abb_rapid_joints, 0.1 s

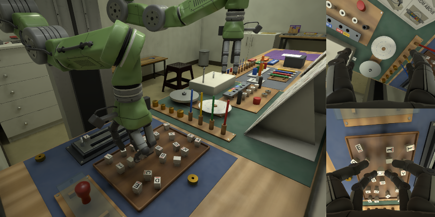R joints -13 -5 56 49 137 123 -33, 516 -96 867, 1 0 -100, -100 -7 0, 46, tips 18 -31 131, 18 31 130, -18 16 149, -18 -15 148. L joints 23 -16 83 46 118 150 -140, 466 364 996, 0 0 -100, 57 -82 0, 126, tips 18 74 147, 18 -74 147, -18 -74 147, -18 74 147. Torso joints 766. Base. Camera 842 -270 1172, -69 57 -45, 65 76 -3
T_ROB_R: MoveAbsJ [-13.3,-5.2,55.7,48.9,137.2,122.8,-33.2], vmax, fine, tool0;
T_ROB_R: g_MoveTo 45.6;
T_ROB_R: Set_thumb [18.4,-31.0,131.0];
T_ROB_R: Set_index [18.4,30.5,130.2];
T_ROB_R: Set_middle [-18.4,16.0,148.9];
T_ROB_R: Set_ring [-18.4,-15.4,148.5];
T_ROB_L: MoveAbsJ [23.4,-15.7,83.1,46.3,118.1,150.0,-140.2], vmax, fine, tool0;
T_ROB_L: g_MoveTo 126.1;
T_ROB_L: Set_thumb [18.4,74.0,146.6];
T_ROB_L: Set_index [18.4,-74.1,146.5];
T_ROB_L: Set_middle [-18.4,-74.1,146.5];
T_ROB_L: Set_ring [-18.4,74.1,146.5];
Set_torso [766.1];
Set_base [0.0,0.0,0.0];

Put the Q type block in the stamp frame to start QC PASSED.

T_ROB_R: MoveAbsJ [-15.6,-13.9,61.6,53.5,134.1,128.5,-34.8], vmax, fine, tool0;
T_ROB_R: g_MoveTo 45.8;
T_ROB_R: Set_thumb [18.4,-30.9,130.4];
T_ROB_R: Set_index [18.4,30.9,130.0];
T_ROB_R: Set_middle [-18.4,9.9,147.2];
T_ROB_R: Set_ring [-18.4,-8.7,146.4];
T_ROB_L: MoveAbsJ [23.4,-15.8,83.1,46.4,118.1,150.0,-140.2], vmax, fine, tool0;
Set_base [0.0,-0.1,0.0];
